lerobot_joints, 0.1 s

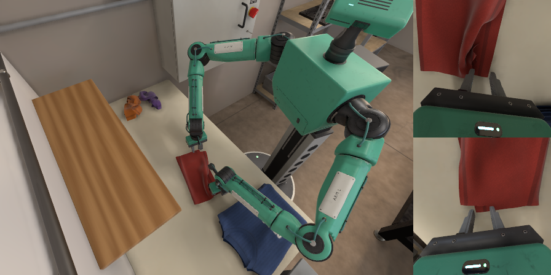R joints 75 33 -115 97 73 -56 -24, 518 -147 803, -1 6 -100, 100 9 -1, 36. L joints 54 37 -89 101 59 -71 -17, 495 129 803, 1 -9 -100, -100 -8 -1, 37. Torso joints 742. Base. Camera 726 430 1776, -24 -53 -81, -94 35 5
{"right_j1.pos": 75.4, "right_j2.pos": 33.1, "right_j3.pos": -115.4, "right_j4.pos": 97.2, "right_j5.pos": 72.8, "right_j6.pos": -56.5, "right_j7.pos": -23.7, "right_grip.pos": 33, "left_j1.pos": 54.5, "left_j2.pos": 36.8, "left_j3.pos": -88.9, "left_j4.pos": 101.4, "left_j5.pos": 58.6, "left_j6.pos": -71.4, "left_j7.pos": -17.4, "left_grip.pos": 33, "t1.pos": 741.9, "forward.pos": 0.0, "left.pos": 0.0, "turn_left.pos": 0.0}

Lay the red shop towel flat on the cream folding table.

{"right_j1.pos": 75.2, "right_j2.pos": 33.3, "right_j3.pos": -115.4, "right_j4.pos": 97.1, "right_j5.pos": 72.8, "right_j6.pos": -56.3, "right_j7.pos": -24.0, "right_grip.pos": 33, "left_j1.pos": 54.5, "left_j2.pos": 36.8, "left_j3.pos": -88.9, "left_j4.pos": 101.4, "left_j5.pos": 58.6, "left_j6.pos": -71.4, "left_j7.pos": -17.4, "left_grip.pos": 33, "t1.pos": 741.9, "forward.pos": 0.0, "left.pos": 0.0, "turn_left.pos": 0.0}
